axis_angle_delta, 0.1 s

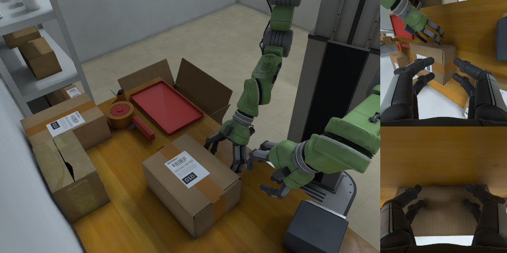R 471 -166 796, 58 -13 -80, 23 97 0, 84, tips 18 -50 147, 18 50 146, -18 51 147, -18 -51 146. L 554 11 969, -13 -56 -82, 19 80 -57, 37, tips 19 27 147, 18 -26 146, -18 -27 147, -18 27 147. Base. Camera 975 173 1536, -54 -48 -69, -61 79 -7

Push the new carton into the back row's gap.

right position: 4.3 0.1 0.0; rotation: -0.31 -0.93 -0.17 3.0; gripper: 8.4; thumb: 0.0 0.0 0.0; index: 0.0 0.0 0.0; middle: 0.0 0.0 0.0; ring: 0.0 0.1 0.1
left position: 0.0 0.0 0.0; rotation: -0.50 0.84 -0.22 0.1; gripper: 3.7; thumb: 0.0 0.1 0.0; index: 0.0 0.0 0.1; middle: 0.0 0.0 0.0; ring: 0.0 0.0 0.0
base: 0.0 0.0 0.0
